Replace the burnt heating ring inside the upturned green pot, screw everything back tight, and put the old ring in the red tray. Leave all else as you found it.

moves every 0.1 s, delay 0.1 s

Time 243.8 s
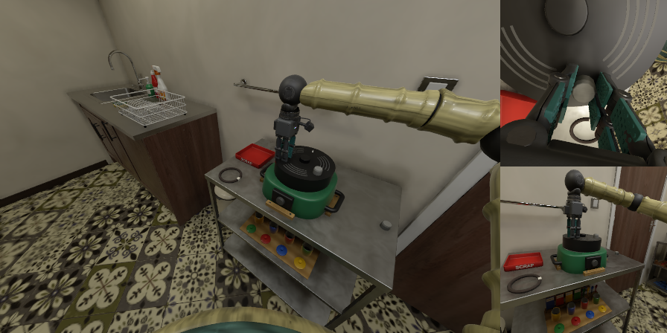C537 R531585393500600500436500424027e631533325

R500500500500548500500e498490497
R500500500500552500500
R499500500500553500500
R499500500500553499500
R499500500500553499500
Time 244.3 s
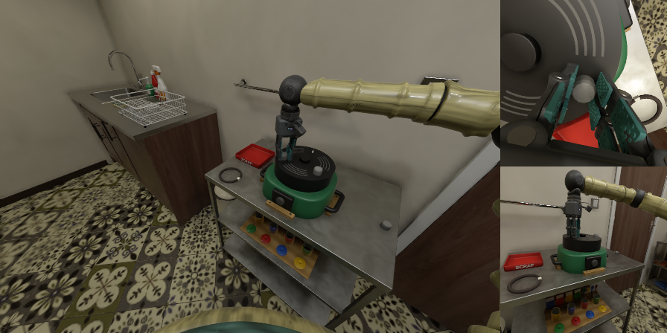C537 R531585393500600500400500503027e630527323

R499500500500553500500
R499500500500553499500
R500500500500553499500
R499500500500553499500
R499500500500552499500
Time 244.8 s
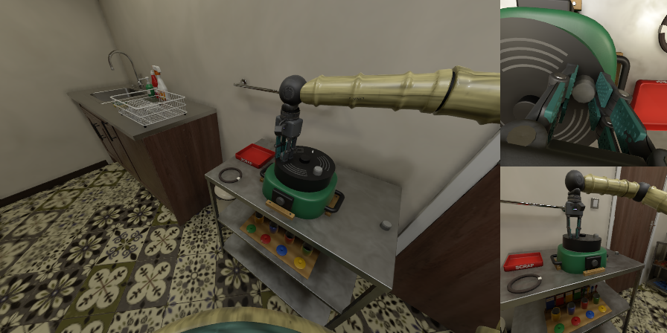C537 R532585393500600500448500585027e628518320

R499500500500553499500e492484495
R499500500500553499500
R499500500500553499500
R499500500500553500500
R499500500500554500500
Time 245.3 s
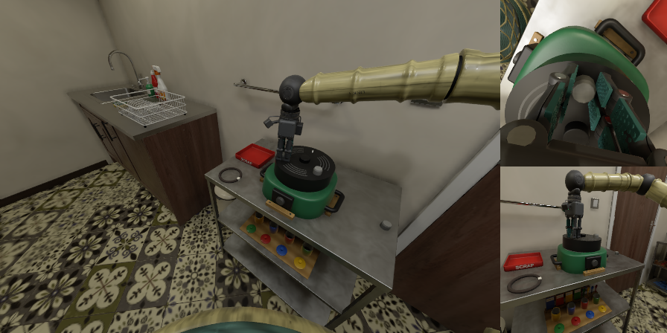C537 R532585393500600500543500590027e624508316

R499500500500555499500
R499500500500556500500
R499500500500556500500
R499500500500555500500
R500500500500555500500
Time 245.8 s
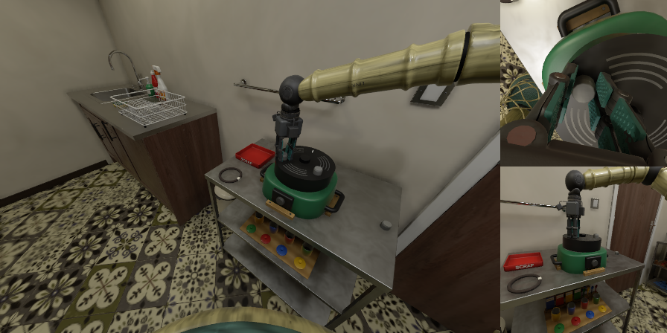C537 R532585393500600500600500509027e616496312

R499500500500556500500
R499500500500557500500
R499500500500558500500e469472488
R500500500500558500500
R500500500500558500500
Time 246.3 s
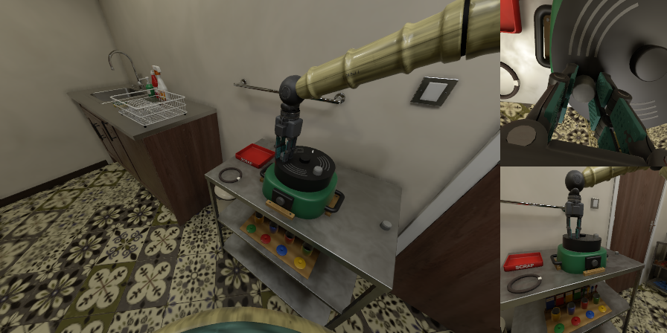C537 R532585393500600500555500417027e603482306

R500500500500557500500
R500500500500558500500
R499500500500558500500e454478487
R499500500500558499500
R499500500500556499517
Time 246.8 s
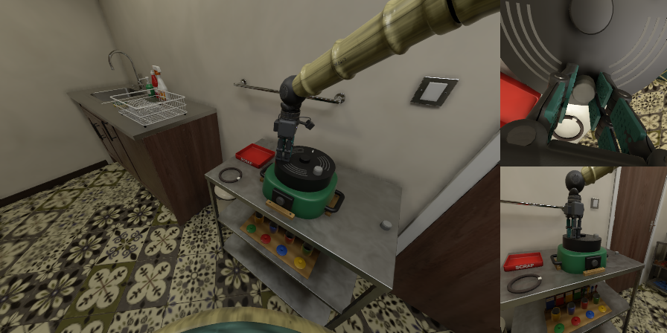C537 R532585393500600500452500412027e582469299

R500500500500538499500
R500500500499515499500
hold
R500499500500500500500
R499499500
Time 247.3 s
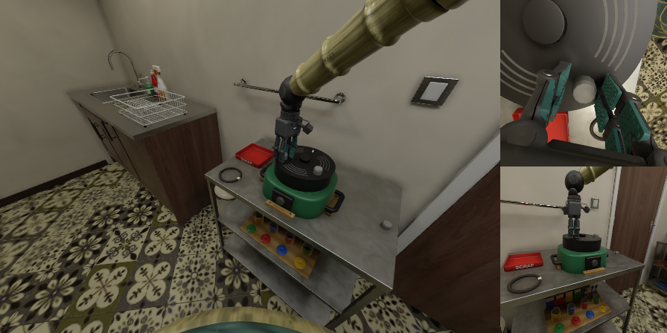C537 R532585392500600500418500443044e568465296

hold
hold
R500500500500476500500
R500500500500451500500
R502501500500442500500
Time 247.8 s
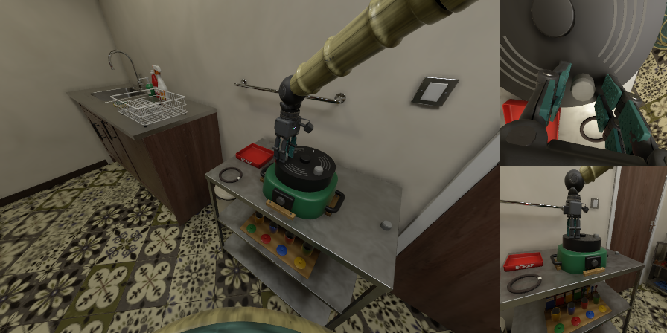C537 R532585393500600500444500417044e578467298

R501501500500443500500
R498500499500443500500e540521512
R499500500500442500500
R500500500500442500500
R500500500499443500500
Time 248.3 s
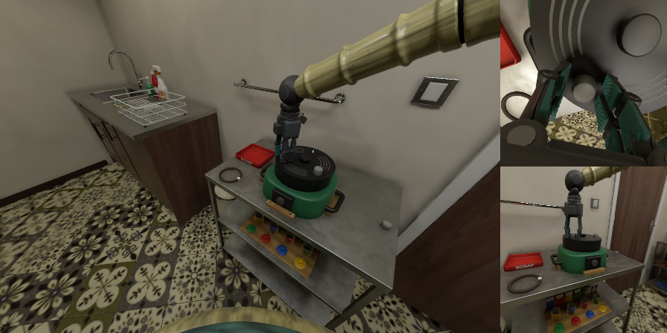C537 R532585393501600500538500407044e596477303

R500500500499443500500
R500501500500443501500
R500501500500444501500
R500500500500444500500
R499500500500444500500
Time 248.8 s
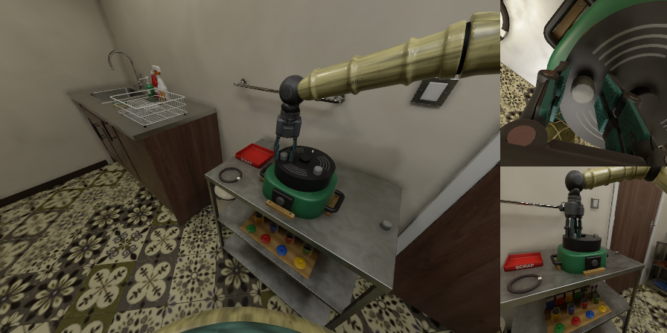C537 R532585393500600500599500489044e612492310

R499500500499444500500
R500500500499445500500
R499500500500445500500
R499500500500446500500
R500500499500447500500
